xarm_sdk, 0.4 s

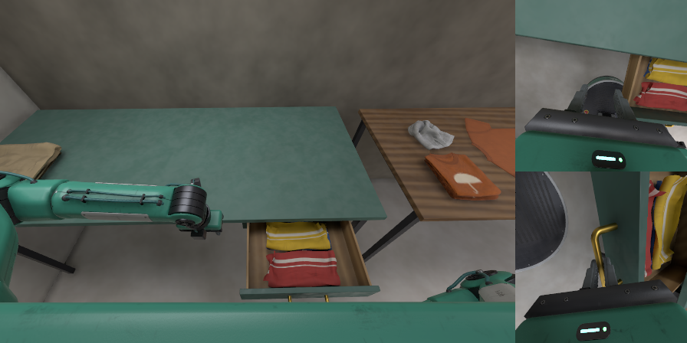R 210 -165 724, 52 0 -85, 85 2 52, 12. L 394 150 904, 15 0 -99, -1 -100 0, 50. Base. Head 0 50. Camera 128 0 1504, 64 0 -77, 0 -100 0
right.set_servo_cartesian([210.1, -165.2, 723.7, 148.4, 0.5, 90.8])
right.set_gripper_position(91)
left.set_servo_cartesian([393.9, 150.2, 903.5, 179.9, -8.5, -0.7])
left.set_gripper_position(387)
base.move(0.0, 0.0, 0.0)
head.move(-0.1, 50.0)

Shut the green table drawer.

right.set_servo_cartesian([250.2, -164.8, 723.1, 146.4, 0.5, 89.8])
right.set_gripper_position(0)
left.set_servo_cartesian([394.1, 150.1, 903.3, 180.0, -8.4, -0.7])
base.move(0.1, 0.0, 0.0)
head.move(-0.1, 50.1)
